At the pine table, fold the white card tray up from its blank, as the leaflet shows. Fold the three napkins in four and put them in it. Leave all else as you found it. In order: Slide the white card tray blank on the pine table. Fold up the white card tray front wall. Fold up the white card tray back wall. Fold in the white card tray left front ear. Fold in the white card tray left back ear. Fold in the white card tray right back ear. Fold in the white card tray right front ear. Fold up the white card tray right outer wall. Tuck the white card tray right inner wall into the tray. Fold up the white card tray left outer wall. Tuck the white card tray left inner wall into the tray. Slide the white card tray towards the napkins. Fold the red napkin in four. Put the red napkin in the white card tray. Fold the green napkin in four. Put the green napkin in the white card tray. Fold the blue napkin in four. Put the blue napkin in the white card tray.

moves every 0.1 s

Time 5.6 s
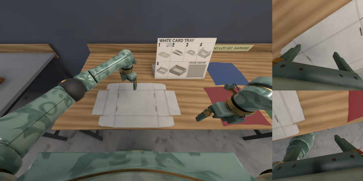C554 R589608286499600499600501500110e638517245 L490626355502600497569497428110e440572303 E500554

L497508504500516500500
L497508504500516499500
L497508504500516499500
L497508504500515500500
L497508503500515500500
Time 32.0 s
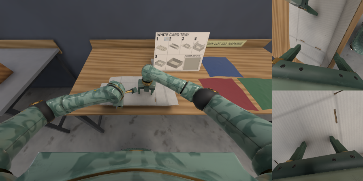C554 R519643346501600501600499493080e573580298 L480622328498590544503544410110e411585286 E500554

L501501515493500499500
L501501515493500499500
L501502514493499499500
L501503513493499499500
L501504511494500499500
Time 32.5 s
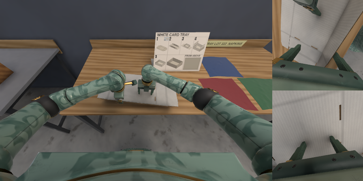C554 R519643346501600500600499493080e573580298 L480624336499595531503531405110e414582290 E500554

L501504509496500499500
R500502500500500500500 L500503507497499500500
L501502504498499500500
L501500502
hold
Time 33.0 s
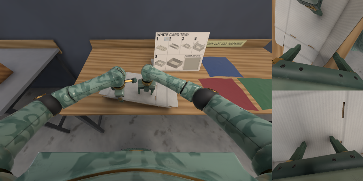C554 R519643346501600500600499493080e573580298 L480626338499596527503527404110e416582291 E500554

hold
R501503499 L499503498502502499492
L498505496504503499483
R500504499 L498507495506504500500
R500505500 L498507495507505500490
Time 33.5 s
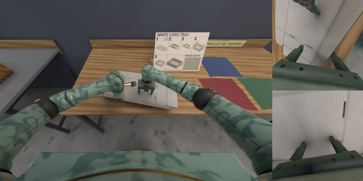C554 R519643346501600500600499493080e573580298 L479628336501594534498534406084e413584289 E500554

R501506500 L498507495507505499500
R501506500500500499500 L497508496506505499490
R501507500 L497509495506505500500
L498508495507505500490
L498507495507505499500
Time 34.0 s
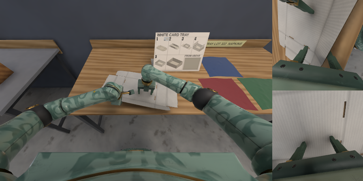C554 R519643347501600501600499493080e572580298 L478632334505590544490544411064e408587283 E500554

L498507495506505499492
L498507495505505500500
L499506496505504500500
hold
L500501499501501499500
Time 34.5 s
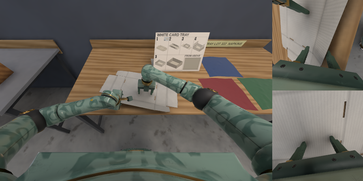C554 R519643347501600501600499493080e572580298 L477635331510585552484553417056e404588278 E500554

hold
hold
L499500502500503500490
L498501504500505500480
L498501505
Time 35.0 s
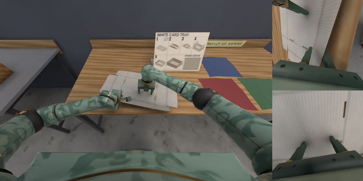C554 R519643347501600501600499493080e572580298 L477635332512585552480553418036e402587278 E500554

L499500505500501500489
L501500505
L501500505500500500489
L501500504
L501500505500500500485
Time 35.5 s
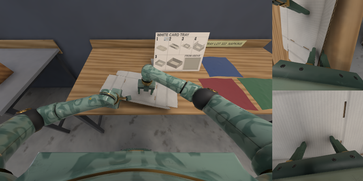C554 R519643347501600501600499493080e572580298 L477635333513585552480553418015e402587279 E500554

L501499505
L500502501
hold
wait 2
R502496499499494500500 L500502501
R502485499499488500500
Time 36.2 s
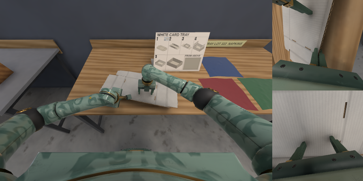C554 R519641346501600500600499499080e573580298 L477634334513584553480554418002e402586279 E500554

R502476501500486501500 L500501500
R502475501500486501500 L500500498498500501500
R503477503500486501500 L500499498495500502500
R503480504500486500500 L500499497491499503500
R504482505500486500500 L501499495488498503500
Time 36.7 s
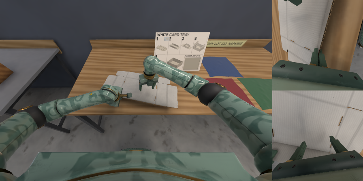C554 R521629347500600500597500526080e577575300 L477634333511589545480547414002e403586280 E500554

R505484505500485500497 L501499493487497503500
R505483505500485500500 L501499490485497504500
R505483505500484500500 L500499488484496504500
R504482506501484500500 L500498487482496504500
R504482506501484500500 L500499487481496504500
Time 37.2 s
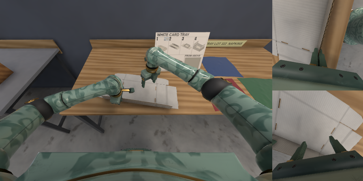C554 R523621350500600500586500551077e578570302 L478633329504597522484523404002e409583287 E500554

R505482505500483500500 L501500487481495503500
R505481506500483500500 L500500486481495503500
R505481506500484500497 L500500485481495502500
R505481505500484500500 L500500486481495502500
R505482505500484500500 L501501488481496502500
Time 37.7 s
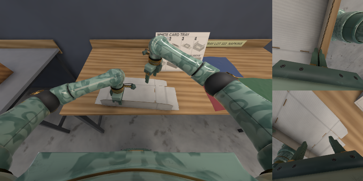C554 R526610354500600500563500578074e579565304 L478633321499599484493484402002e414578293 E500554

R506482506500484500500 L500501490481496501500
R505482506500484500500 L500502491481496501500
R504483505501484500500 L500502492481497501500
R504483505501484499500 L500502494482497500500
R505483504500485499497 L500502496484498500500
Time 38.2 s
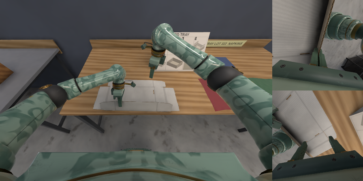C554 R529600357500600500536500593074e579559306 L478634317499588452498452412002e421575298 E500554

R504483505500486500500 L499502498485498500500
R504484505500486500500 L500502500486499500500
R504484505500486500500 L500502501489499500500
R504485504500486500500 L500502501492500500500
R504485504501487500500
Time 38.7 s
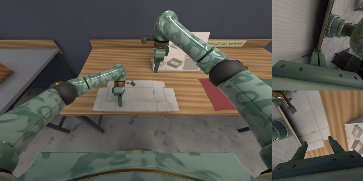C554 R531591360500600500509500600071e579554308 L478635318500576435499435424002e431574301 E500554

R504486504501488500500
R502492502500492500500
hold
hold
hold
L500499498503500500500
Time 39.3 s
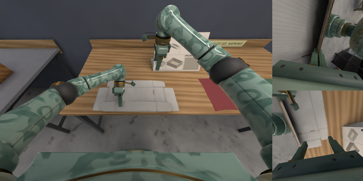C554 R532588361500600500500500600071e578553308 L478635318500576435499435424002e431574301 E500554

L500498497507500500500
L500498496511500500500
L499497495514500500500
L499497494516500500500
L500497494517500500500e479506490
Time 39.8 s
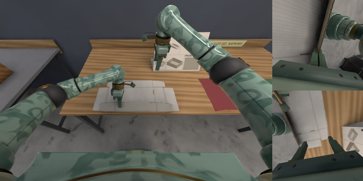C554 R532588361500600500500500600071e578553308 L478634316500588452500452412002e420575297 E500554

L500498494517501500500
L500498494517501500500
L500499493517500500500
L500499493517500500500
L499500493516501500500
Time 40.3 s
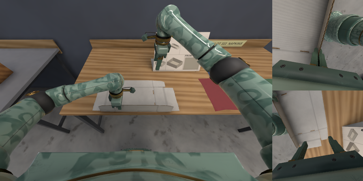C554 R532588361500600500500500600071e578552308 L478632313500599486500486401002e410578291 E500554

L500500493516501501500
L500501493517500501500
L500501493517501501500
L499502493517501501500e495512487
L499502494517501501500
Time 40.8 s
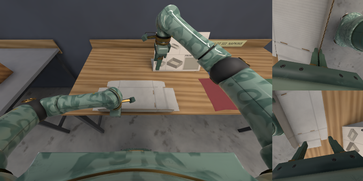C554 R532588361500600500500500600071e578552308 L478633309500597523500523403002e406582285 E500554

L499502494517501501500
L500503495515500500500
L500503495514500500500
L500503495513501501500
L500502496510501501500
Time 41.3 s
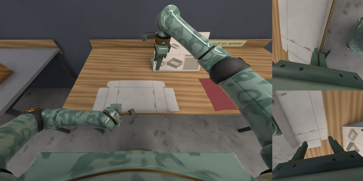C554 R532588361500600500500500600071e578552308 L478634306501586551500551414002e405588278 E500554

L500502498507500501500
L500501499
hold
hold
R500512500500500500493e497512498 L499500501497500501500
